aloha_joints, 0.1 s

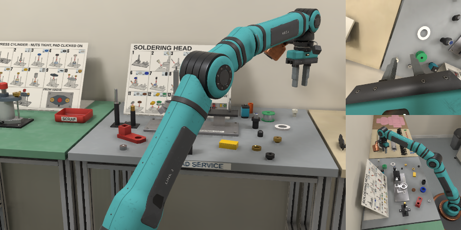R joints 13 33 49 0 98 -72, 942 -209 151, 0 0 -100, -86 51 0, 36. Camera -568 -568 468, 82 49 -28, 51 -86 0
[0.233, 0.582, 0.851, 0.002, 1.704, -1.263, 0.33]

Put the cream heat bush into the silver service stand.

[0.200, 0.698, 0.730, 0.003, 1.711, -1.369, 0.33]
